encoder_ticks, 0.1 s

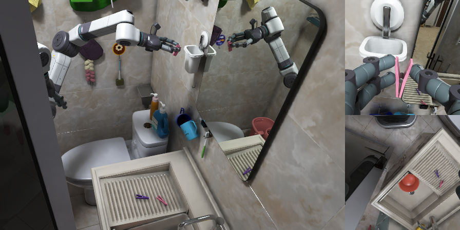R joints 160 5 -81 71 149 -115 -5, 334 63 652, 0 0 -100, 0 100 0, 126, tips 0 -75 146, 12 74 147, -12 74 147. L joints 18 136 15 76 -94 62 -42, 558 623 743, 70 65 -29, 70 -71 9, 14, tips 0 16 146, 12 -16 147, -12 -15 146. Torso joints 222. Camera 965 -462 1348, -25 72 -65, 90 42 12
3865,2106,1126,2853,3739,735,1996,126,0,-75,146,12,74,147,-12,74,147,2250,3592,2217,2909,977,2755,1567,14,0,16,146,12,-16,147,-12,-15,146,222

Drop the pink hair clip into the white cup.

3864,2106,1125,2853,3738,735,1996,126,0,-75,146,12,74,147,-12,74,147,2205,3596,2236,2812,979,2702,1467,0,0,12,144,12,-11,146,-12,-13,145,222
